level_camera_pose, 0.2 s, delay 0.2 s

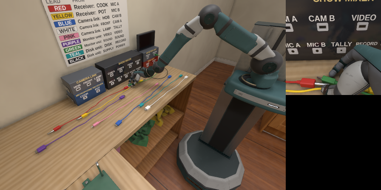R -86 526 799, -58 75 -31, -47 1 88, 11, tips 15 28 124, 16 65 125, 7 43 72. Base. Camera 540, 0 62 79, 100 0 0
R478631450442575469453501588011t500500500i500500500m500500500 B500500500

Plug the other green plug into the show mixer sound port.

R478631450442575469453500588007t500503500i500497500m500500502
